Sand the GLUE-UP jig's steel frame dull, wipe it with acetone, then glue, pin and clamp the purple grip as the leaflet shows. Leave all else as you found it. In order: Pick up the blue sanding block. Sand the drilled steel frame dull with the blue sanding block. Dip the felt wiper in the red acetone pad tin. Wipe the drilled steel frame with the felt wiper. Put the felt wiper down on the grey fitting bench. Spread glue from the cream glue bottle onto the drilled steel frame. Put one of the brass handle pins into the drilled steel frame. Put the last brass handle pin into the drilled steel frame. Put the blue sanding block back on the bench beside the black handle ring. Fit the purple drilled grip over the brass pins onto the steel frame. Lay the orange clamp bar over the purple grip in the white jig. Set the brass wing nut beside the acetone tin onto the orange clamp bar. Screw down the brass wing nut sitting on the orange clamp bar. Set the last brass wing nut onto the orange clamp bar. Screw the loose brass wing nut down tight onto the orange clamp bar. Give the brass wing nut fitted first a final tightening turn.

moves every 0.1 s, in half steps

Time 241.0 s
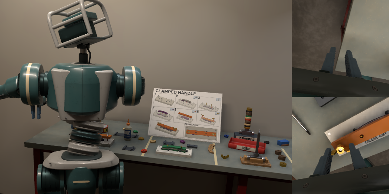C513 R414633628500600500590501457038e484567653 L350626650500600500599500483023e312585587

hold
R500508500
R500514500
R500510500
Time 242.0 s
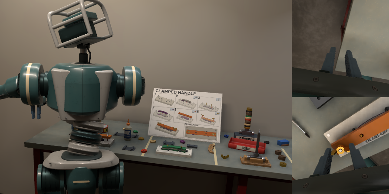C513 R414635628500600500587501451038e484569653 L350626650500600500599500483023e312585587

R500508500498598500500
R500508500500594502516
R500508502500558500500
R500504502500520500500
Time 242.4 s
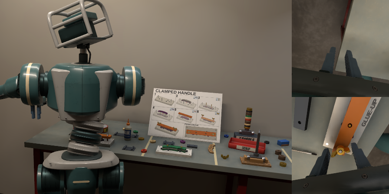C513 R414636628500600500539500408048e485572652 L350626650500600500599500483023e312585587

hold
R500498498
R500490498
R502484500
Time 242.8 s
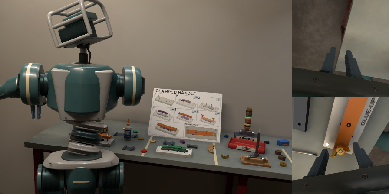C513 R414635628500600500535500406054e485572652 L350626650500600500599500483023e312585587

R516490507
R533496512
R544500503
R545500485
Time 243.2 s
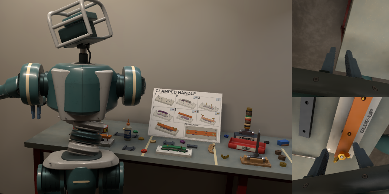C513 R420633629500600500535500407054e491571653 L350626650500600500599500483023e312585587

R530500464
R513500451
R491502449498492500500
R473502456498484500500
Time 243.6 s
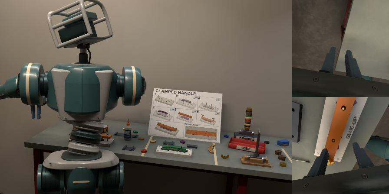C513 R423633620499600500538500407054e491572653 L350626650500600500599500483023e312585587

R460500472500482498500
R455500485500482500500
R456500503500480500500
R466500524500480500500
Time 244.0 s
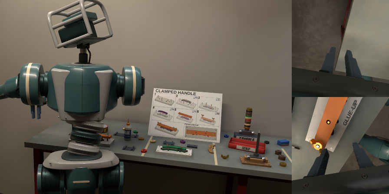C513 R414634616501600500551500414054e480572652 L350626650500600500599500483023e312585587

R487498541500482502500
R509498551500482502500
R531498546500482500500
R546500537502482500500
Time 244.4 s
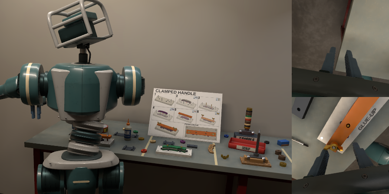C513 R416633625500600499563499422054e486570653 L350626650500600500599500483023e312585586

R551500517502482500500
R547500493500480500500
R532500472500482498500
R513502459500482498500
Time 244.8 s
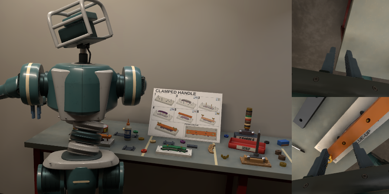C513 R425633625500600500573500432055e494569653 L350626650500600500599500483023e312585587

R489502455500480500500
R470500462500480500500
R459500478498482500500
R458500501498482500500
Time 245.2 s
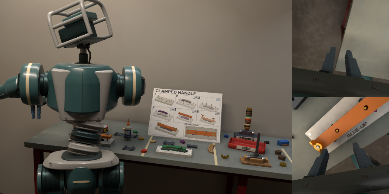C513 R420633618500600500582500443054e486570653 L350626650500600500599500483023e312585587

R468500526500480500500
R483498545500480500500
R503498554500482500500
R523500553502482500500
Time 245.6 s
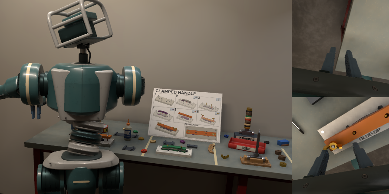C513 R416633626500600500590499456054e486568653 L349626650500600500599500483023e312585586

R538500540502482500500
R545500519500482500500
R541500492500482500500
R532500472500482500500
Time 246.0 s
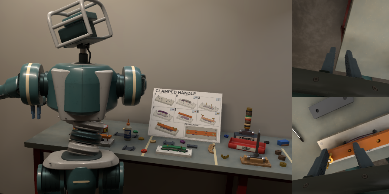C513 R425633631500600500595500469055e496567653 L350626650500600500599500483023e312585587

R513500457500482500500
R493500453500482498500
R474500460498480498500
R461500476498480500500
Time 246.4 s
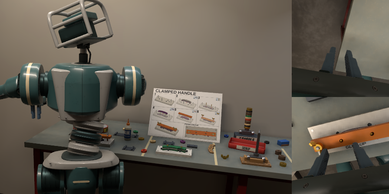C513 R424633622500600500599500483054e491567653 L350626650500600500599500483023e312585587

R460500506500482500500
R462500528500482500500
R475500547500480502500
R495500558500480502500
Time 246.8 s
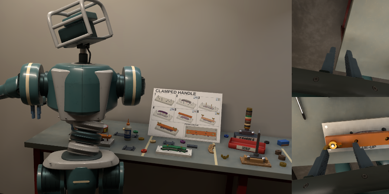C513 R417633625501600500600499496054e486567653 L350626650500600500599500483023e312585587

R515498555500482500500
R529498544502482500500
R539500518502482500500
R540500494500482500500
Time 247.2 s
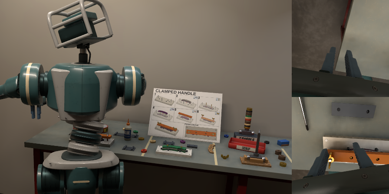C513 R422633635500600500599500513055e494565653 L350626650500600500599500483023e312585586

R534502472500482500500
R519502457500482500500
R499502454500482498500
R478500461500482498500e460498502
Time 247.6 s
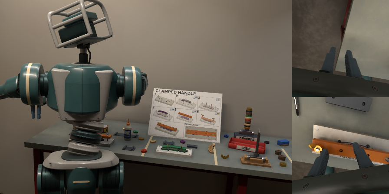C513 R426633627500600500596500526054e496565653 L350626650500600500599500483023e312585587

R463500482500480500500e458494501
R456500503498480500500
R456498525498482500500
R465498546500482502500
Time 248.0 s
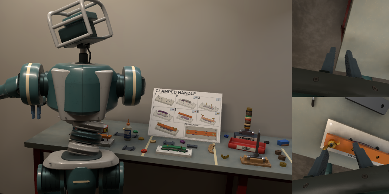C513 R418633627501600500592499540054e487564653 L350626650500600500599500483023e312585587

R485498557502482502500
R499500550502484502500
R493500514500490500500
R481502477
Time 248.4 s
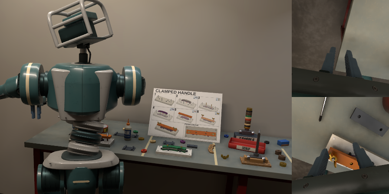C513 R415633636500600500586500551054e487564653 L350626650500600500599500483023e312585587

R484510459
R498516460
R503512476
hold
